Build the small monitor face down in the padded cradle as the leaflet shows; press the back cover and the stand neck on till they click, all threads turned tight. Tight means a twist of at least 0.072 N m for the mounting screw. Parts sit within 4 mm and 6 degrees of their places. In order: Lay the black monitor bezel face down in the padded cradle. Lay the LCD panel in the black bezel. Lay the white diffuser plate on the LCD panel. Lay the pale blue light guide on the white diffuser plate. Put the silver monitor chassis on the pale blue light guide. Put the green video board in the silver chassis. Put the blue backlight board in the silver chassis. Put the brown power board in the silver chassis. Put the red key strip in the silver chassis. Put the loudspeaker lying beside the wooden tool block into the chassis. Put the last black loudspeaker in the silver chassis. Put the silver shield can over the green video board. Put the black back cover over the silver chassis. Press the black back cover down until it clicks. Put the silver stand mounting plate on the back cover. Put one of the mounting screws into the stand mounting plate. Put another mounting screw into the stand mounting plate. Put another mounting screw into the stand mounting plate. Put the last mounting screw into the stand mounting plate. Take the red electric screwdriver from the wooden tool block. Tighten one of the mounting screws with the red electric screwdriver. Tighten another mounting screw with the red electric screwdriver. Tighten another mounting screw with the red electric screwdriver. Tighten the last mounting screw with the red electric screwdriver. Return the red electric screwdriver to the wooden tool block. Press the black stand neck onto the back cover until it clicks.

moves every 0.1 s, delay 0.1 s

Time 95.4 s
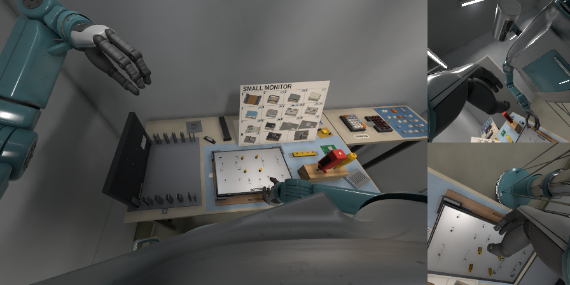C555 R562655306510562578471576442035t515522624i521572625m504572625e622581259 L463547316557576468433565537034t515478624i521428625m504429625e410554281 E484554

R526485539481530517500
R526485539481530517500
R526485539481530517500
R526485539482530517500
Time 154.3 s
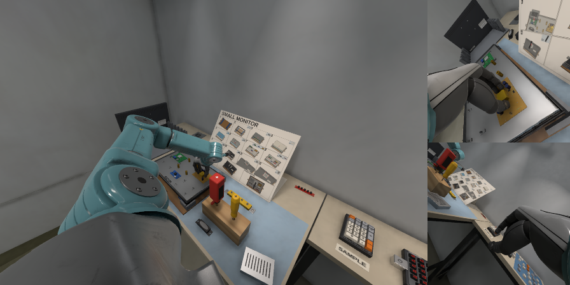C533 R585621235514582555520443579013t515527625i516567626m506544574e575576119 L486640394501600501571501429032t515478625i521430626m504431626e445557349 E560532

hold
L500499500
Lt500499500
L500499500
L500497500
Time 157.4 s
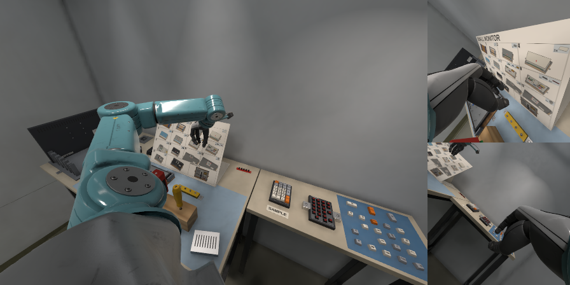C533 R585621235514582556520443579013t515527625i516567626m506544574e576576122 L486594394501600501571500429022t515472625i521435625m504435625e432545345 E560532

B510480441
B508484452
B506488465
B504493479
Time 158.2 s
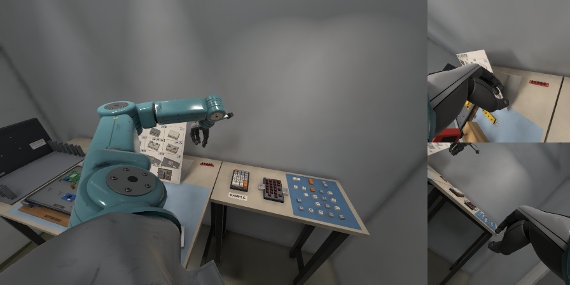C533 R585621235514582555520443580013t515527625i516567626m506544574e575576119 L486594394501600501571500429022t515472625i521435625m504435625e437545346 E560532

hold
L501505504500503500500
L501513510500508500500
L502525519499515500500
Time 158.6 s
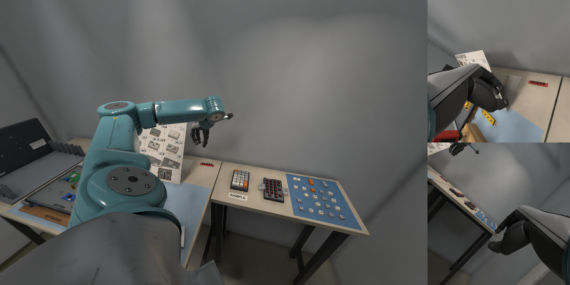C533 R585621235514582555520443579013t515527625i516567626m506544574e575576119 L487595395501600501568500427022t515472625i521435625m504435625e437545346 E560532

L503536527499522500500
L504546534499528500500
L505551539499532500500
L505553540499534499500
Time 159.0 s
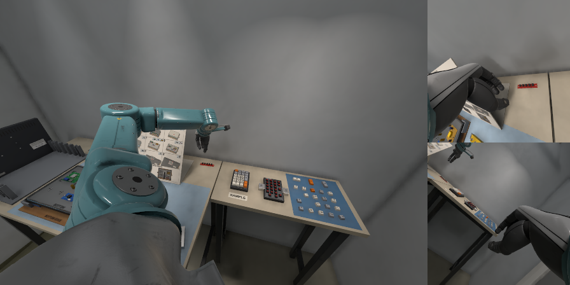C533 R585621235514582555520443579013t515527625i516567626m506544574e575576119 L488611407500600498540498409022t515472625i521435625m504435625e437546346 E560532

L505553540500534499500
L505552538500532499500
L505549534500529499500
L503536523501519499500
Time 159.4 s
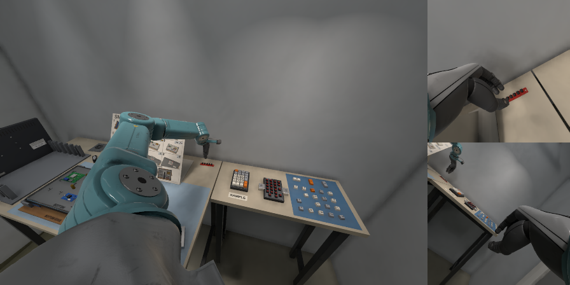C533 R585621235514582555520443579013t515527625i516567626m506544574e575576119 L490633422499600496494496400022t515472625i521435625m504435625e443554348 E560532

L501521511501508500500
L500509503501502500500
hold
hold
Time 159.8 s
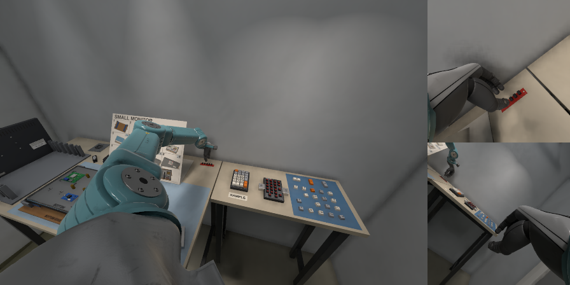C533 R585621235514582555520443579013t515527625i516567626m506544574e575576119 L490641427499600496482496402022t515472625i521435625m504435625e450561350 E560532

hold
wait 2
L499500500
hold
hold
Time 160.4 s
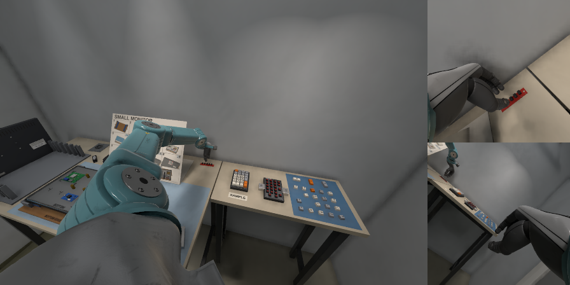C533 R585621235514582555520443579013t515527625i516567626m506544574e575576119 L490641427499600497482497402022t515472625i521435625m504435625e450561349 E560532

hold
L503507498
L505514497
L504518497
L502516499
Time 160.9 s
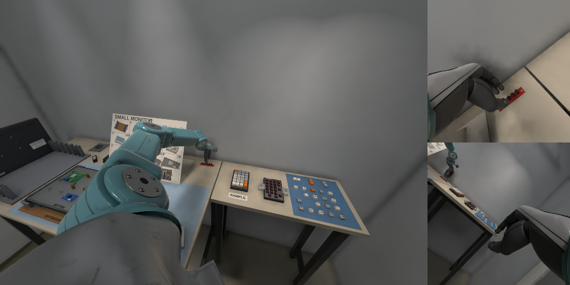C533 R585621235514582555520443579013t515527625i516567626m506544574e575576119 L491644426499600497482497402022t515472625i521435625m504435625e451563350 E560532

L500513499
L500509500
L500505500
hold
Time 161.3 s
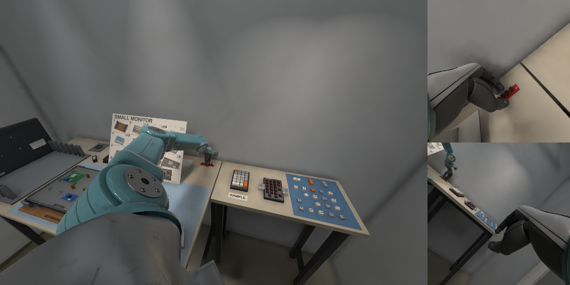C533 R585621235514582555520443579013t515527625i516567626m506544574e575576119 L491650426499600497482497402022t515472625i521435625m504435625e453566349 E560532

hold
Lt500496500i500503500m500502500
Lt500494500i500505500m500505500
Li500505500
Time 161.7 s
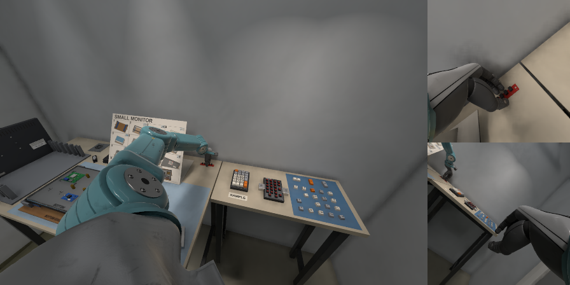C533 R585621235514582555520443579013t515527625i516567626m506544574e575576119 L492650426499600497482497402020t515470625i521436625m504436625e453566349 E560532

Lt500495500i500505500m500505500
Lt500495500i500505500m500505500
Lt500495500i500506500m500505500
Lt500497500i500506500m500505500
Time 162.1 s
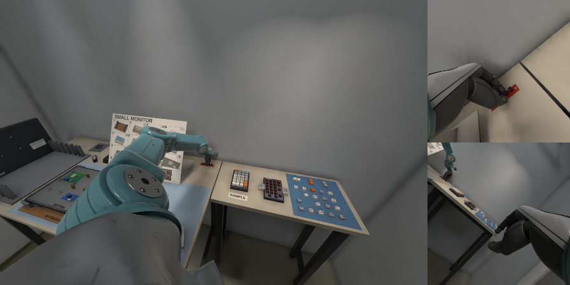C533 R585621235514582555520443579013t515527625i516567626m506544574e575576119 L492650426499600497482497402008t515465625i521441626m504442625e453566349 E560532

Lt500497499i500502499m500500499
Lt500493497i499503498m500500499
hold
Lt501492498i500505499m500504500
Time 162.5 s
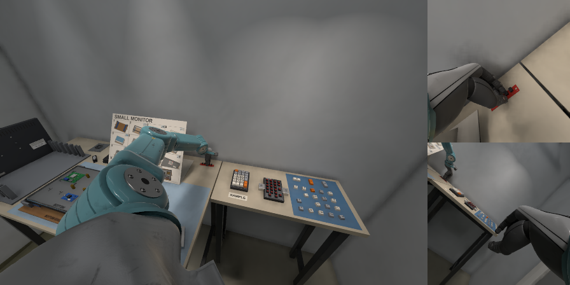C533 R585621235514582555520443579013t515527625i516567626m506544574e575576119 L492650426499600497482497402007t515464624i521443626m504442625e453566349 E560532

Lm501504499
hold
L500499500
L500489500
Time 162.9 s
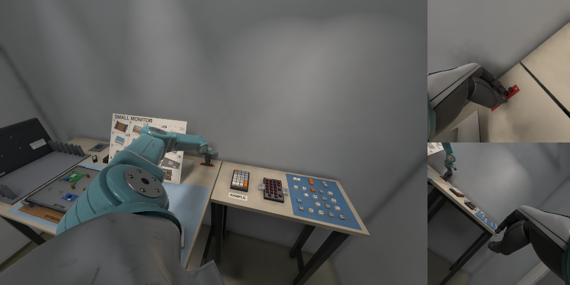C533 R585621235514582555520443579013t515527625i516567626m506544574e575576119 L492650426499600497482497402006t515464625i522443626m504443626e453566349 E560532

L501478498500501500500
L508476484500510500500
L516482467500522500500
L523489452501532499500
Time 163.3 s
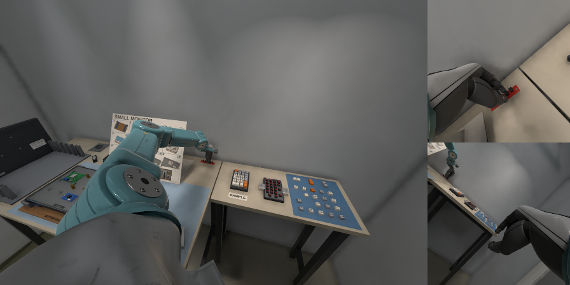C533 R585621235514582555520443579013t515527625i516567626m506544574e575576119 L494642421499600497473497404006t516464625i522443626m505443626e449561349 E560532

L527494443501538499500
L529497439501540499500
L530497438500541499500
L530497438500541498500
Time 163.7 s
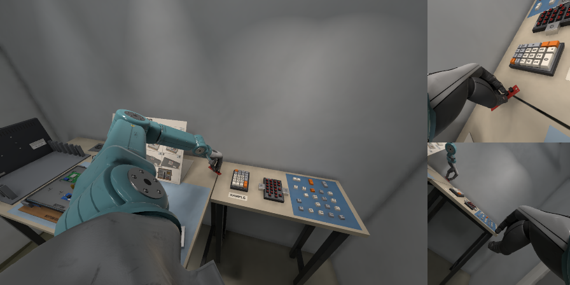C533 R585621235514582555520443579013t515527625i516567626m506544574e575576119 L505639398499600500427499431006t516464625i522443626m505443626e440552347 E560532

L530496439500541498500
L530496439500541498500
L531496439499541498500
L530497440499540498500
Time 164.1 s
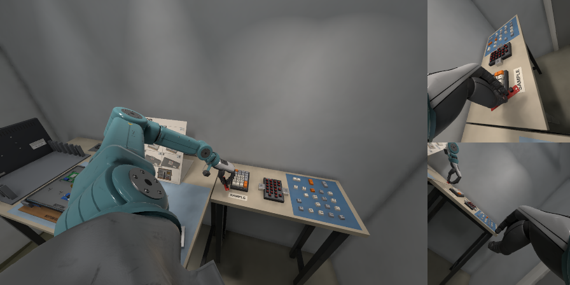C533 R585621235514582555520443579013t515527625i516567626m506544574e575576119 L518638373501600501401501483006t516464625i522443626m505443626e438550346 E560532

L528497444499537498500
L522497458499528498500
L514498473499518498500
L507499487499509499500
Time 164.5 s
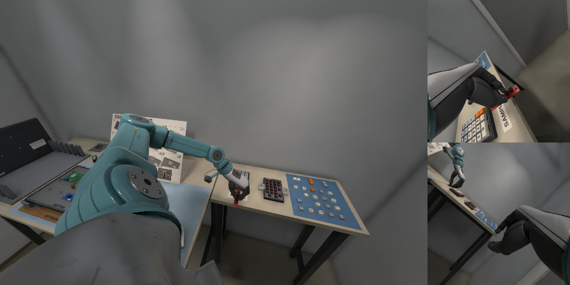C533 R585621235514582555520443579013t515527625i516567626m506544574e575576119 L528636353504600499404504529006t516464625i522443626m505443626e443555348 E560532

L502500495
hold
hold
R500498500 L500498500
R500492500e494497499 L500492500e499496499
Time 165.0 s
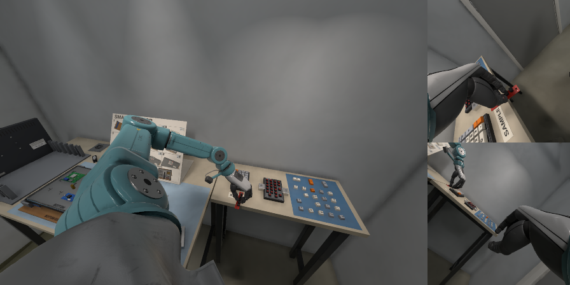C533 R585621235514582555520443579013t515527625i516567626m506544574e575576119 L529636351504600499406504534006t516464625i522443626m505443626e444557348 E560532

R500483500e490492498 L500483500e498490497
R499476500e490486498 L499476500e497485497
R499472500e493482498 L500472500e496483497
R500474500e495481498 L501474500e497484497
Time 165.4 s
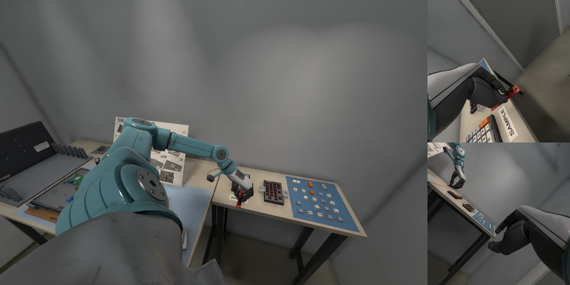C533 R587620236514582555520443579013t515527625i516567626m506544574e574580119 L531635352504600499406505534006t516464625i522443626m505443626e445560348 E560532

R500478500e495482499 L500478500e498485497
R501479500e495483500 L500479500e498485497
R500479500e495483500 L500480500e498486497
R500481500e494485500 L500481500e499489497
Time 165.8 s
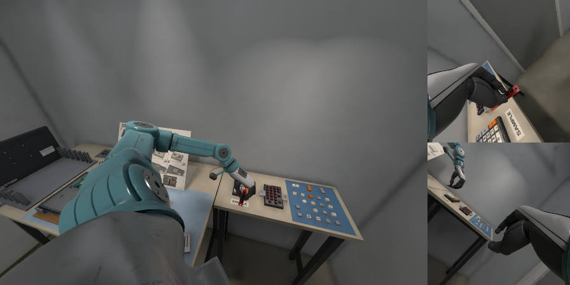C533 R589619237514582555520443579013t515527625i516567626m506544574e574581120 L533634354504600499406505534006t516464625i522443626m505443626e446562348 E560532

R500486500e492488501 L500486500e499492496
Re493495501 Le500499496
R500499500
hold
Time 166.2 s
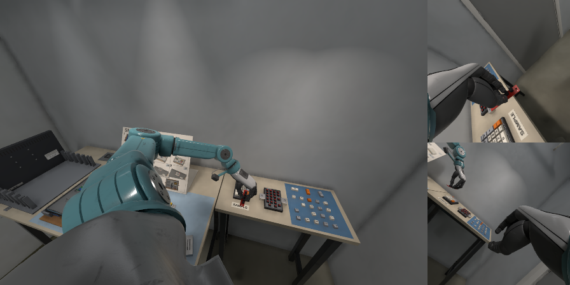C533 R590621238514582555520443580013t515527625i516567626m506544574e573583121 L535637354504600498406504534006t516464625i522443626m505443626e447566348 E560532

hold
hold
hold
B497504501
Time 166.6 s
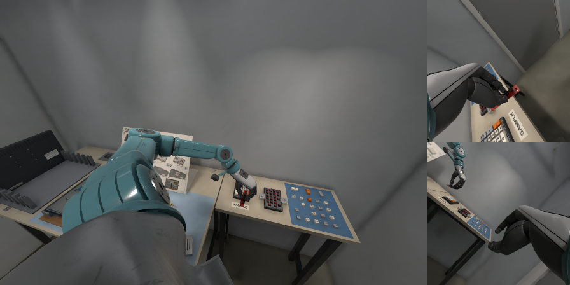C533 R590621238514582555520443579013t515527625i516567626m506544574e573583121 L535637354504600498406504534006t516464625i522443626m505443626e447566347 E560532

B491510503
B484518505
B477525506
B472531508
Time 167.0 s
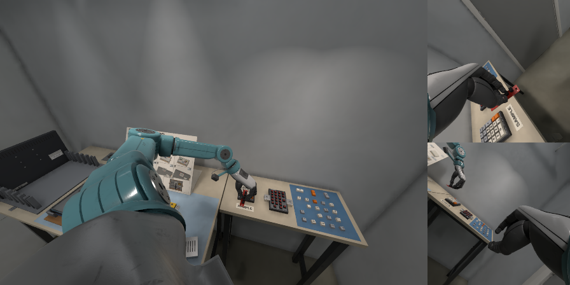C533 R590621238514582556520443579013t515527625i516567626m506544574e574583121 L534637354504600499406504534006t516464625i522443626m505443626e448566347 E560532

B467537510
B462542511
Lt502493498i499505498 B458546512
B456548513
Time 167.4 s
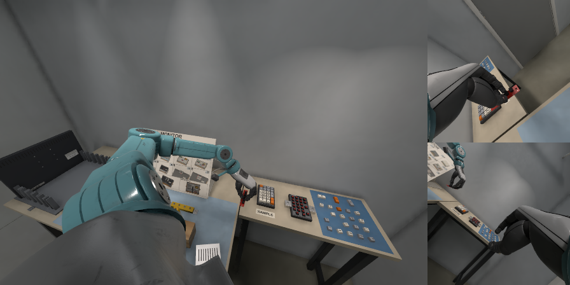C533 R590621238514582555520443580013t515527625i516567626m506544574e575583120 L535637354504600498406504534006t516464625i522443626m505443626e450566347 E560532

B455549513
B455550513
B455550513
B457548512
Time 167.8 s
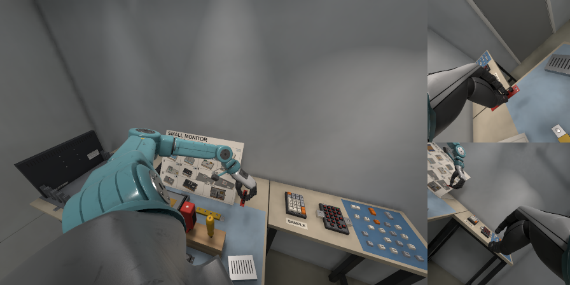C533 R590621238514582555520443579013t515527625i516567626m506544574e575583120 L535637354504600498406504534006t516464625i521443626m505443625e450566347 E560532

R500500500 B460544512
B463540511
B468535509
B473530507
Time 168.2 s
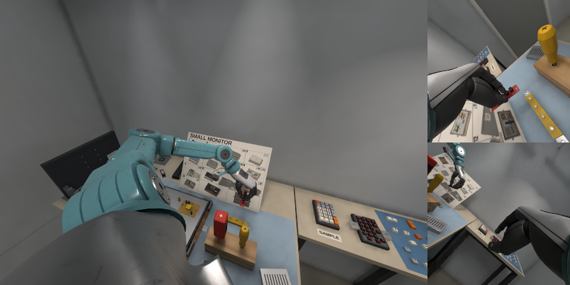C533 R591621238514582555520443580013t515527625i516567626m506544574e575583120 L535637354504600498406505534006t516464625i521443626m505443625e450566347 E560532

B479523506
B486516505
B493508503
B497504501
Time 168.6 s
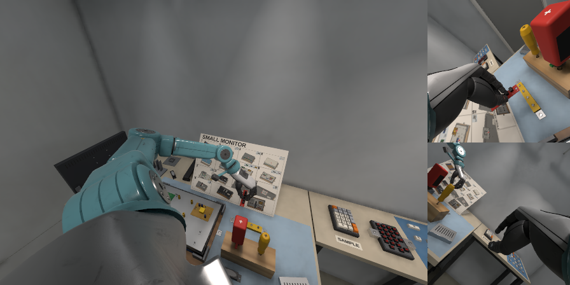C533 R591621238514582555520443580013t515527625i516567626m506544574e574583121 L535637354505600498406505534006t516464625i521443626m505443625e448566347 E560532

B495507501
B490515503
Lt500493498 B483524506
B477533508
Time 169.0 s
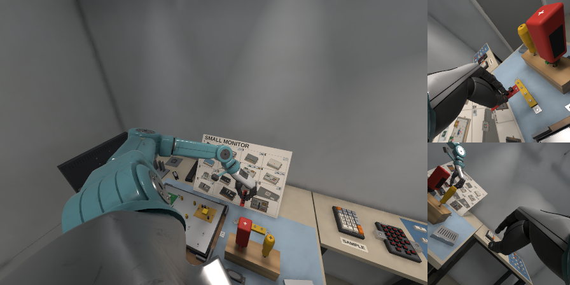C533 R590621238514582556520443579013t515527625i516567626m506544574e573583121 L534637355504600499406504534006t516464625i521443626m505443625e447566347 E560532

B473540509
B469545510
B466549511
B463552512
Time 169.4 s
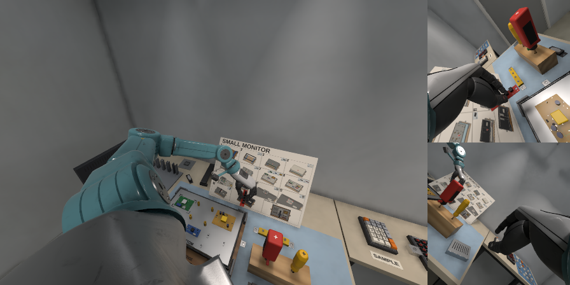C533 R590621238514582555520443579013t515527625i516567626m506544574e575583120 L535637354504600499406504534006t516464625i521443626m505443625e450566346 E560532

B462554513
B461555513
B461555513
B462554513
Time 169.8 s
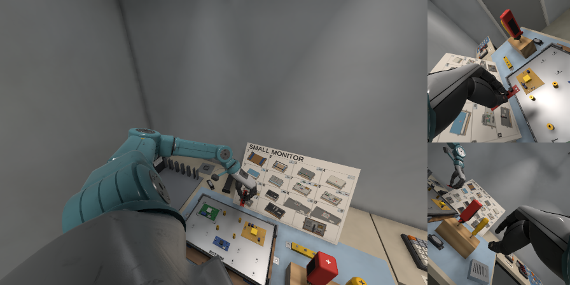C533 R590621238514582555520443579013t515527625i516567626m506544574e575583119 L535637354504600498406505534006t516464625i521443626m505443625e450566346 E560532

B464551512
B467547511
B471542510
B476536509
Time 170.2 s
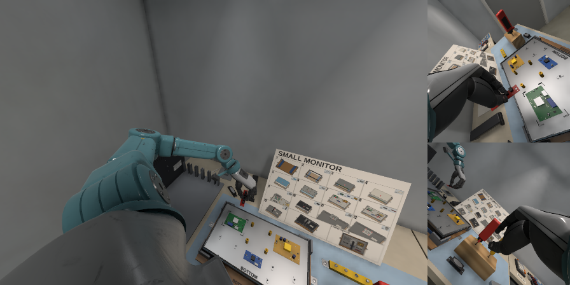C533 R591621238514582555520443580013t515527625i516567626m506544574e575583120 L535637354504600498406505534006t516464625i521443626m505443625e450566346 E560532

B480529507
B485521505
B491513503
B496506501
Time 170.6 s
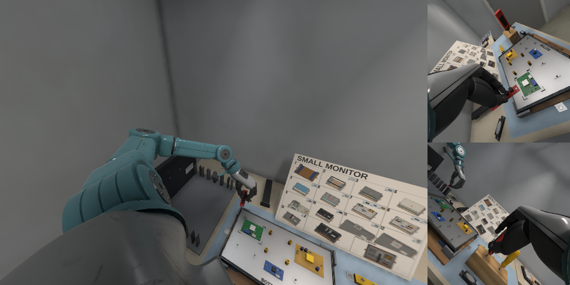C533 R591621238514582555520443580013t515527625i516567626m506544574e574583120 L535637354504600498406505534006t516464625i521443626m505443625e448566347 E560532

hold
hold
hold
hold
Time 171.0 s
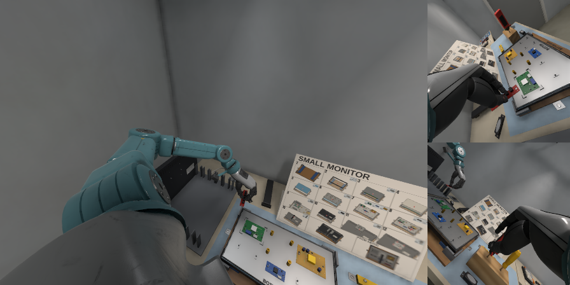C533 R590621238514582555520443579013t515527625i516567626m506544574e572583121 L535637354504600499406504534006t516464625i521443626m505443625e446566348 E560532

hold
E492505
E469518
E436537
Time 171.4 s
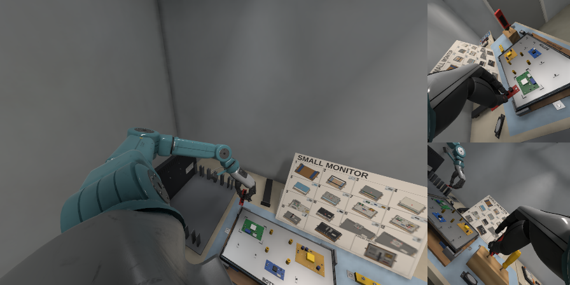C533 R590621240513582556519443580013t515527625i516567626m506544574e574583122 L532636355504600499405504532006t516464625i521443626m505443625e444566346 E559533

Lt499493498i500504499 E404556
E383568
E378571
E390564
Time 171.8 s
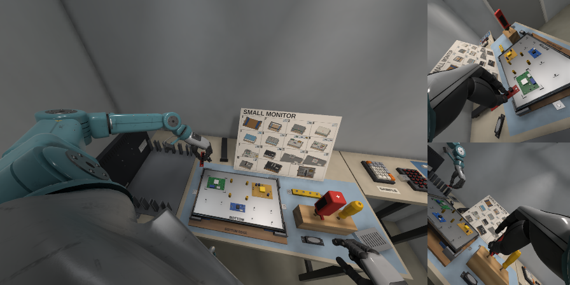C547 R578615275490582556486443581013t515527625i516567626m506544574e609577161 L480631358504600500400504493006t515464625i522443626m505443626e402560316 E536546

E418548
hold
hold
hold
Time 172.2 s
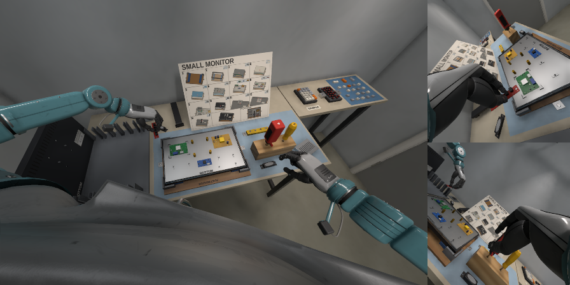C558 R559611299472582550460443572013t515527625i516567626m506544574e626573202 L438627346504600502409504460006t515464625i522443626m505443626e379556280 E516558

hold
hold
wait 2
L508502497500505500500
L519505493500512499500
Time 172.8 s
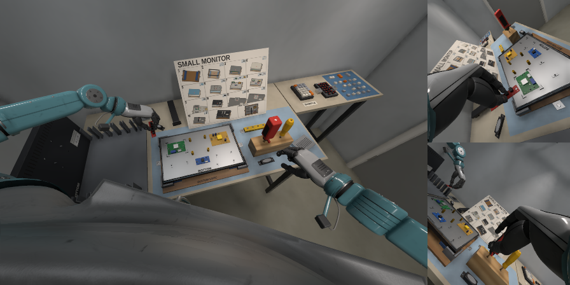C559 R558611300471582549459443571013t515527625i516567626m506544574e626573204 L437627345504600502409504459006t515464625i522443626m505443626e378556278 E516558

L535509488500522499500
L548511484500531499500
L557513481500537498500
L560515479500539498500
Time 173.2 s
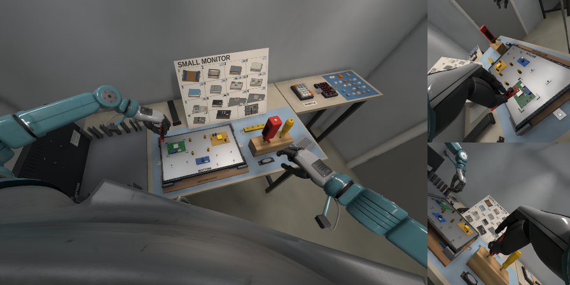C559 R558611300471582549459443571013t515527625i516567626m506544574e626573204 L450630340506600500401506487006t515464625i522443626m505443626e384566283 E516558

L561515479500539498500
L561514479500539499500t501493498
L562514479499539499500
L562515479499539499500e568514530
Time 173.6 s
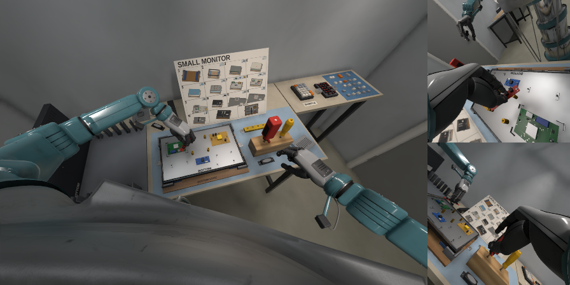C559 R558611300472582549459443571013t515527625i516567626m506544574e626573204 L476637331508600497410508543006t515464625i522443626m505443626e405580295 E516558

L562515479499539499500e575507527
L560514479499539499500
L556515481498536499500
L549515483499530499500
